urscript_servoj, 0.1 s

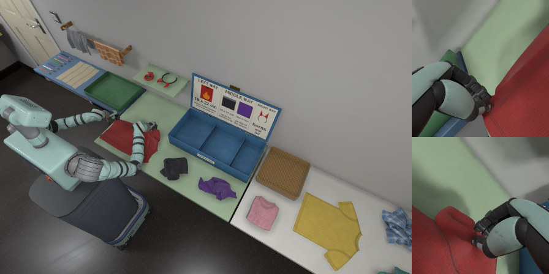R joints 32 13 -30 79 21 -75 61, 559 -106 37, 8 0 -100, 100 0 8, 0, tips 11 39 101, 17 48 105, 3 47 104. L joints 23 33 -36 100 27 -74 70, 501 187 41, 13 1 -99, -99 0 -13, 0, tips 11 -35 103, 17 -43 104, 5 -45 104. Torso joints 323. Base. Camera -81 -924 1385, 48 28 -83, 51 -86 1
servoj([0.5605, 0.2224, -0.5161, 1.3870, 0.3659, -1.3102, 1.0632]) # right
rq_move(255) # right
set_thumb([0.011, 0.039, 0.101]) # right
set_index([0.017, 0.048, 0.105]) # right
set_middle([0.003, 0.047, 0.104]) # right
servoj([0.3973, 0.5709, -0.6337, 1.7392, 0.4636, -1.2965, 1.2137]) # left
rq_move(255) # left
set_thumb([0.011, -0.035, 0.103]) # left
set_index([0.017, -0.043, 0.104]) # left
set_middle([0.005, -0.045, 0.104]) # left
set_torso([0.323])
set_base([0.000, 0.000, 0.0000])

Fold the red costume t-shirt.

servoj([0.5103, 0.2347, -0.5191, 1.5032, 0.3092, -1.3339, 1.0891]) # right
set_thumb([0.016, 0.061, 0.089]) # right
set_index([0.016, 0.029, 0.096]) # right
set_middle([0.004, 0.038, 0.101]) # right
servoj([0.3748, 0.5748, -0.6323, 1.7704, 0.4085, -1.2746, 1.2283]) # left
set_thumb([0.017, -0.062, 0.088]) # left
set_index([0.016, -0.026, 0.095]) # left
set_middle([0.004, -0.036, 0.099]) # left
set_base([0.000, 0.000, 0.0001])
